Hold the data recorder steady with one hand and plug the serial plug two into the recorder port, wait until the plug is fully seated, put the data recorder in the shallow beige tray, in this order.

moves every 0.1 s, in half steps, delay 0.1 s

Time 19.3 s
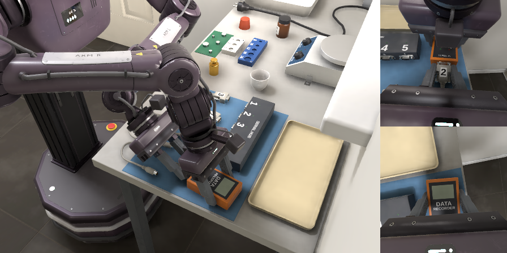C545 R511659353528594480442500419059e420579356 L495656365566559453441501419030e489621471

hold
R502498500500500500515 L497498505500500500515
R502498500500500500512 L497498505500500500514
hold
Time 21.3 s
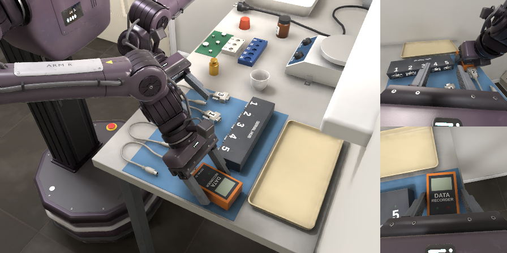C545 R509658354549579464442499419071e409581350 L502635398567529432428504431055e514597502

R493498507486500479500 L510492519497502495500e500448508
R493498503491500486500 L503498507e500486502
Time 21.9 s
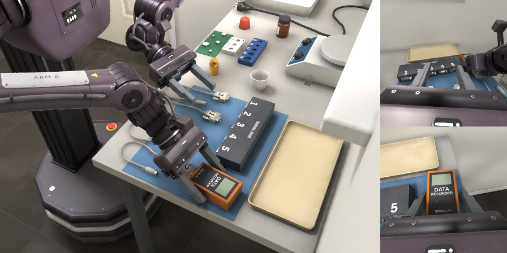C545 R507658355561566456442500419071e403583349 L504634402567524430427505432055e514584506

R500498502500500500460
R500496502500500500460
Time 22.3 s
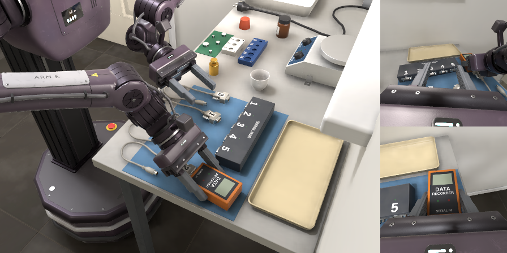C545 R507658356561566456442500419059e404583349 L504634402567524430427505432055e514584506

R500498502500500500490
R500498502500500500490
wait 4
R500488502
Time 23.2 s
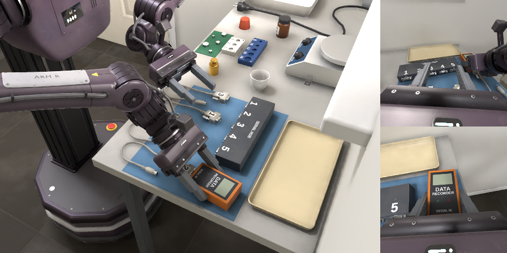C545 R507657356561566456442500419059e404583349 L504634402567525430427505432055e514584506

R526450514
R552454523498496500500
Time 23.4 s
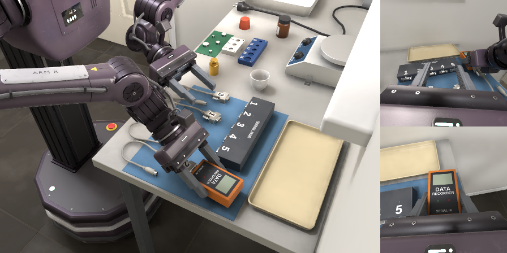C545 R508654356561566456442500419059e404582349 L504634402567524430427505432055e514584506

R575466532498494500500e570482527
R589480535500490500500
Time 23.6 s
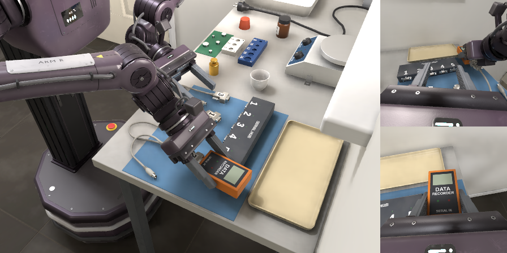C545 R514648358562566457443500418059e409580351 L504634402567524430427505432055e514584506

R592490537500484500500
R579496535500478498500
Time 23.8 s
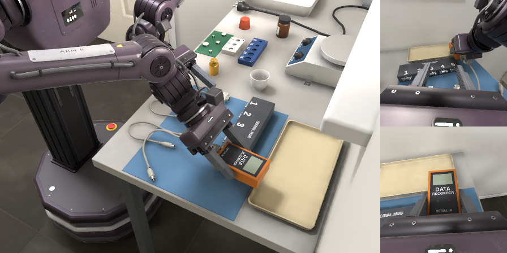C545 R524646362563566459445500416059e417578354 L504634403567525430427505432055e514584505

R565496532500474498500
R552496527500468498500
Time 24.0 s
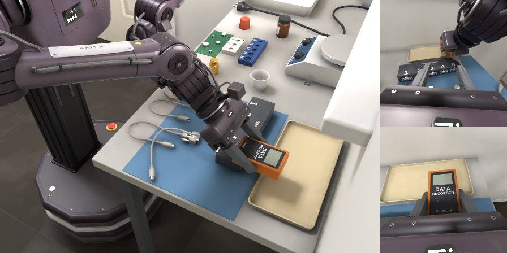C545 R533646365566566464452500412059e422579357 L504634403567525430427505432055e514584505

R544498523500464498500
R539498520500462500500
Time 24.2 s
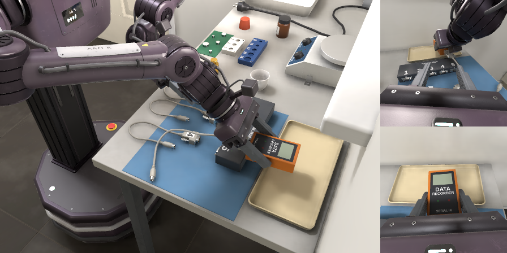C545 R540646368570566472463500407059e424579358 L504634403567524430427505432055e514584505

R538498522500462500500
R538496522500462498500
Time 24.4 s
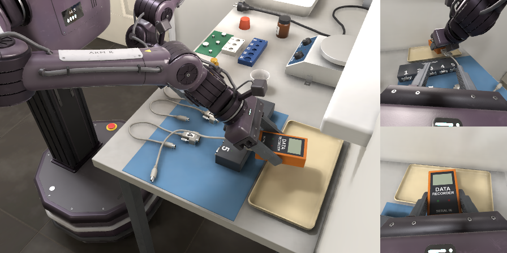C545 R544646370573566482476500403059e425580358 L504634403567524430427505432055e514584506

R534498521498462498500
R527498518498464500500
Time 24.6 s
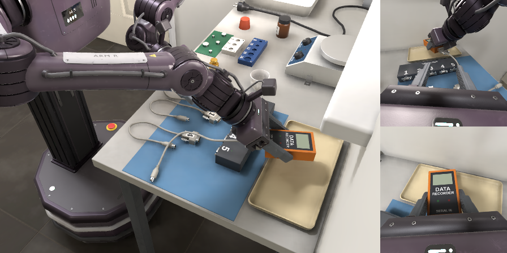C545 R549646373575566493490500400059e426580359 L504634403567525430427505432055e514584506

R521498519500464500500e523500515
R519496516500464500500
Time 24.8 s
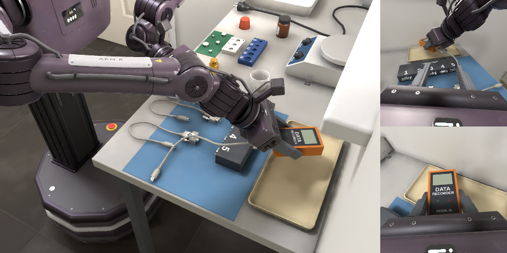C545 R552646375575566503505499400059e428581360 L504634403567525430427505432055e514584506

R519496516500462498500
R519498516500464500500
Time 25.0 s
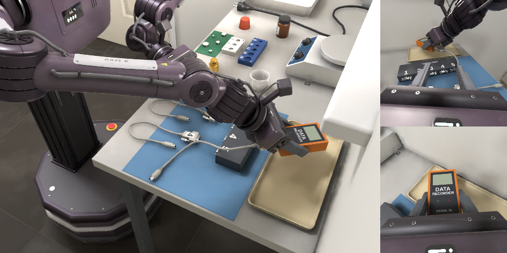C545 R554646376574566511515500401059e430580361 L504634403567525430427505432055e514584506

R517500516500464500500
R515508515500466500500
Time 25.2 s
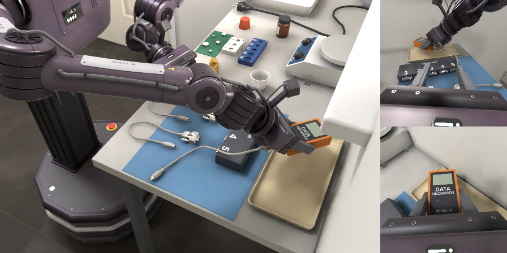C545 R557647378571566524532500405059e433581363 L504634403567524430427505432055e514584505

R514520513500470500500
R510522510500480500500
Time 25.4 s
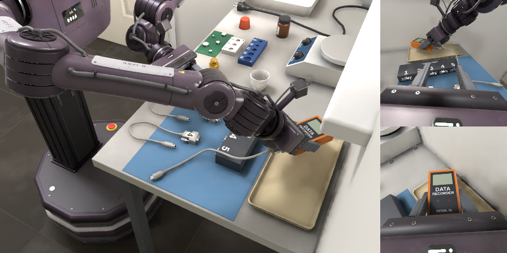C545 R559647380567566534545500411059e437583367 L504634403567524430427505432055e514584505

R505516507500488498500
R499508504
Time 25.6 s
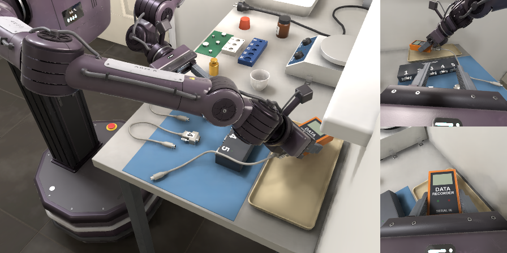C545 R561650381564566540553500415059e440586370 L504634403567525430427505432055e514584506

hold
hold
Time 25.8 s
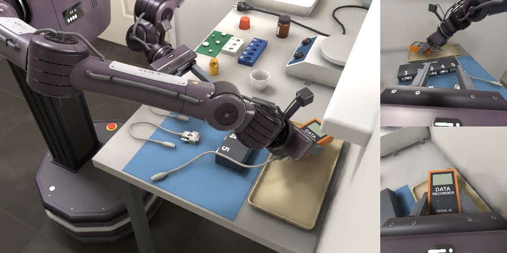C545 R561652381563565541555500416059e441587371 L504634403567525430427505432055e514584506

hold
R498498502
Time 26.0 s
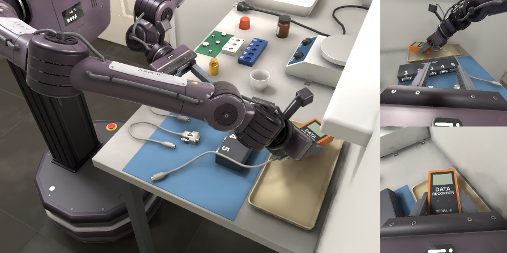C545 R561652381563565541555500416059e441587371 L504634403567524430427505432055e514584506

hold
hold
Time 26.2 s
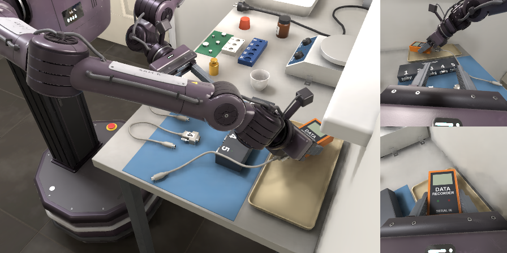C545 R561652381563565541554500416059e441587371 L504634403567524430427505432055e514584506

hold
hold
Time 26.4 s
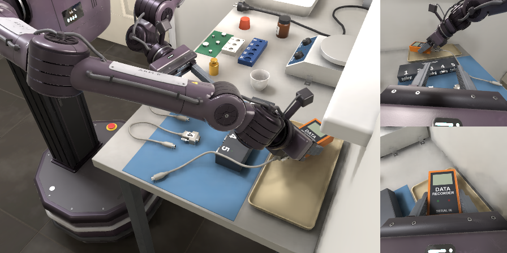C545 R561652381563565541554500416059e441587371 L504634403567524430427505432055e514584506

hold
hold
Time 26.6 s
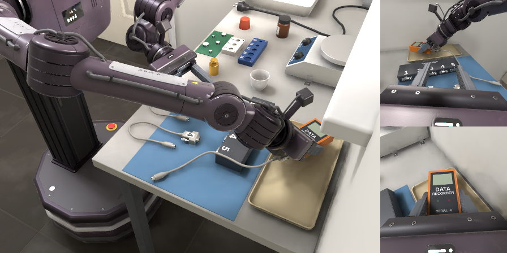C545 R561652381563565541554500416059e441587371 L504634403567524430427505432055e514584506

hold
hold
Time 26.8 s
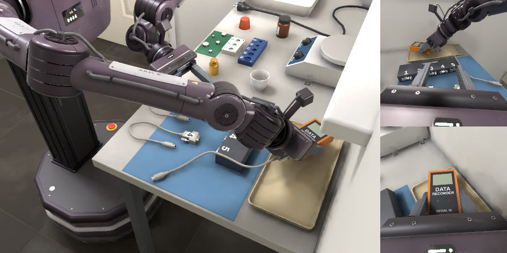C545 R561652381563565541554500416059e441587371 L504634403567524430427505432055e514584506

hold
hold
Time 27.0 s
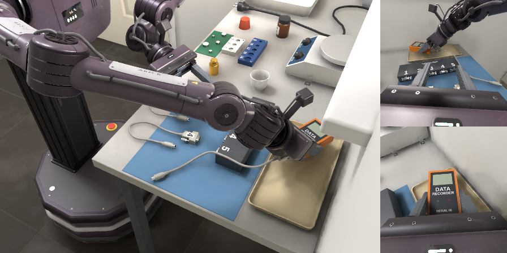C545 R561652381563565541554500416059e441587371 L504634403567524430427505432055e514584506

hold
hold
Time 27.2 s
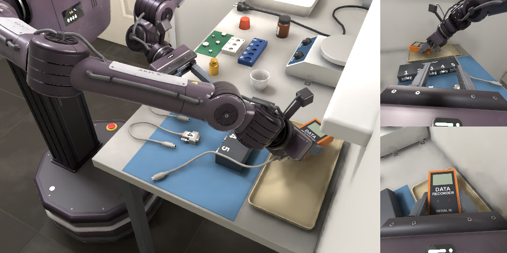C545 R561652381563565541554500416059e441587371 L504634403567524430427505432055e514584506

hold
hold
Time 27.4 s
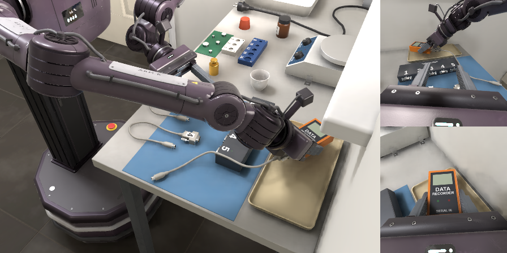C545 R561652381563565541554500416059e441587371 L504634403567524430427505432055e514584506

hold
R498498502
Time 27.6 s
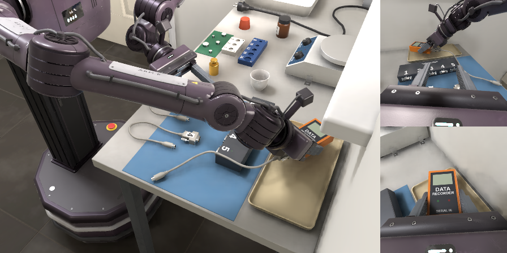C545 R561652381563565541554500416059e441587371 L504634403567524430427505432055e514584506

R496504501
R496512499
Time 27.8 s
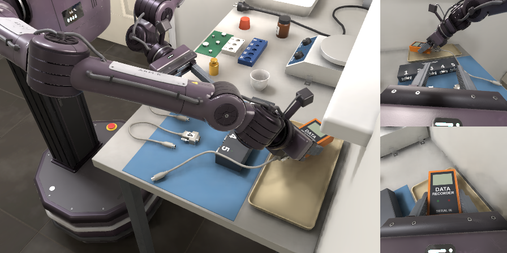C545 R561652381563565541554500416059e441587371 L504634403567524430427505432055e514584506

R496520497
R496522499498500500500
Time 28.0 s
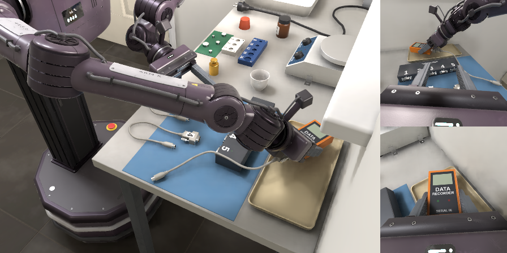C545 R561653381563565541554500416059e441588371 L504634403567524430427505432055e514584506

R498516502
R498508502
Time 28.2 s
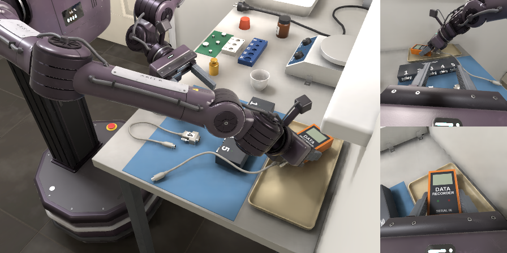C545 R561656380563566541554500416059e442590371 L504634403567525430427505432055e514584506

hold
hold
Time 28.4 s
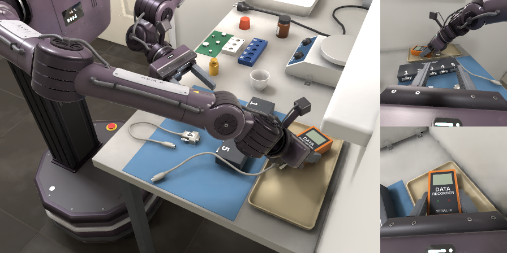C545 R561657381563566541555499416059e442590372 L504634403567524430427505432055e514584506

hold
hold
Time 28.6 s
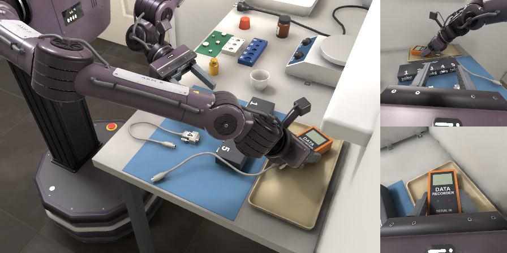C545 R561657381563566541554499416059e442590372 L504634403567524430427505432055e514584506

R498500502500500500514
hold
hold
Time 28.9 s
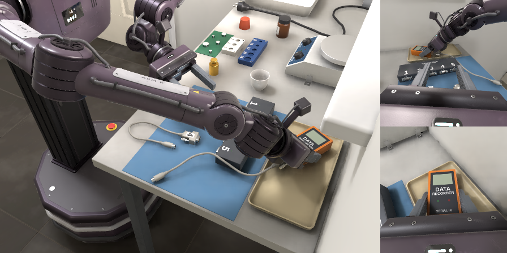C545 R561657381563566541554500416059e442590372 L504634403567524430427505432055e514584505

hold
hold
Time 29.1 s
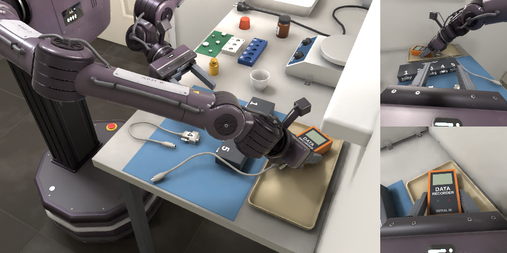C545 R561658380563566541554500416072e442590372 L504634403567524430427505432055e514584505

hold
R496492501
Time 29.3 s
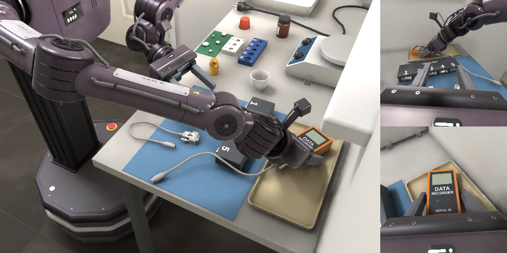C545 R561658380563566541554500416073e442591372 L504634403567524430427505432055e514584505

R492484498
R484470497
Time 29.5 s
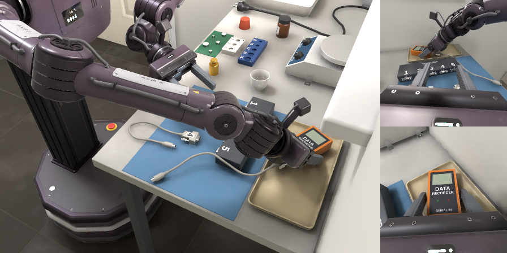C545 R561657380563566541554500416073e442590372 L504634403567524430427505432055e514584505

R472454496
R457444499500500500504
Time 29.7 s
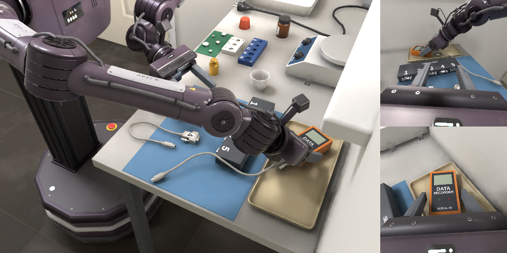C545 R559653380563566541554500416073e440588370 L504634403567524430427505432055e514584505

R441446508
R431450516500498500509
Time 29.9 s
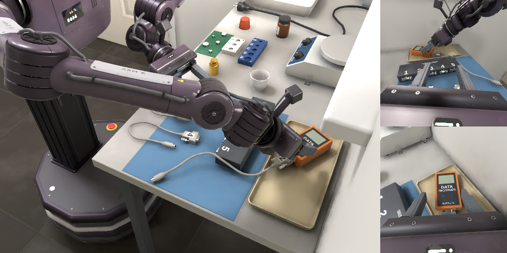C545 R554647380564566541554499416073e435583365 L504634403567524430427505432055e514584505

R428454520
R441462518
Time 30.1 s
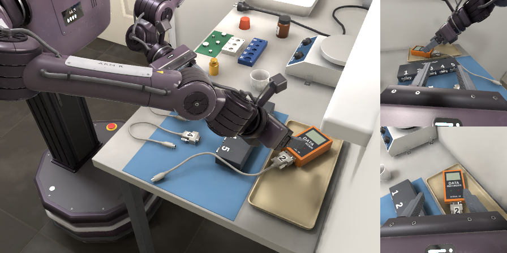C545 R546642382564565541555499416082e427579360 L504634403567524430427505432055e514584505

R460476514500500502500
R478488508
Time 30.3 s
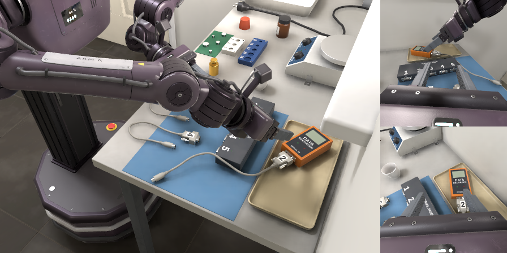C545 R540638383564565541555499416082e421576356 L504634403567524430427505432055e514584505

R491494504
hold
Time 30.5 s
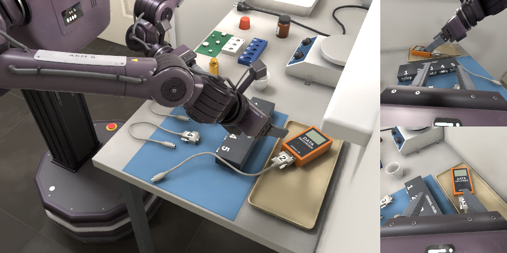C545 R538637384563566541554499416082e418575355 L504634403567524430427505432055e514584505

hold
hold
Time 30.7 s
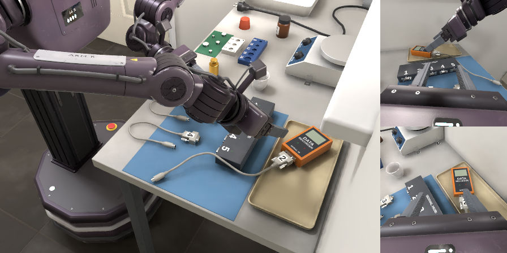C545 R538637384563566541555500416082e418574355 L504634402567524430427505432055e514584505

hold
hold
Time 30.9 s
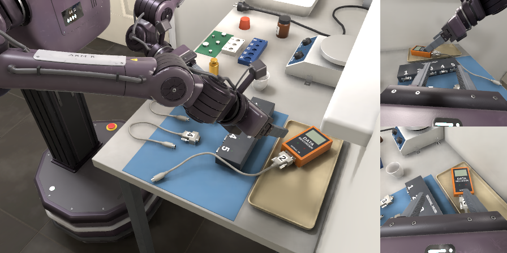C545 R538637384563566541555500416082e418574355 L504634402567524430427505432055e514584505

hold
hold
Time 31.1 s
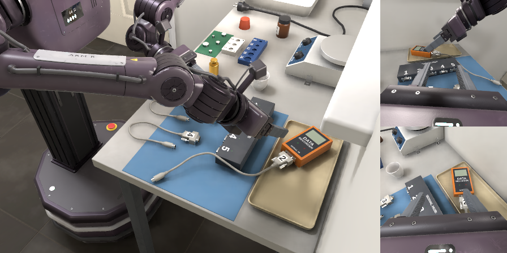C545 R538637384563566541555500416082e418574355 L504634403567524430427505432055e514584505

hold
hold
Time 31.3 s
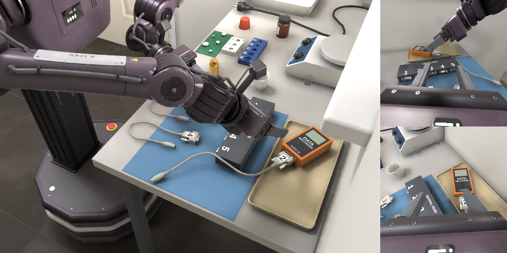C545 R538637384563566541555500416082e418575355 L504634403567524430427505432055e514584505

hold
hold
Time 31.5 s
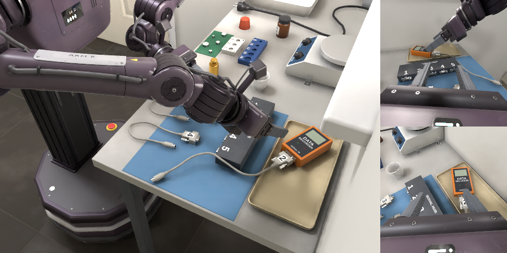C545 R538637384563566541555500416082e418575355 L504634403567524430427505432055e514584505

hold
hold
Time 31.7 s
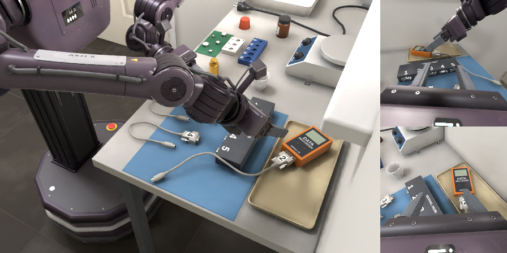C545 R538637384563566541555500416082e418575355 L504634403567524430427505432055e514584505

hold
hold
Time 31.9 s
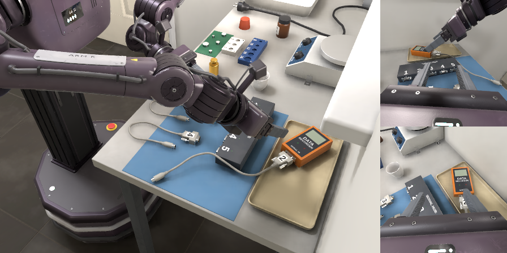C545 R538637384563566541555500416082e418575355 L504634403567524430427505432055e514584505

done
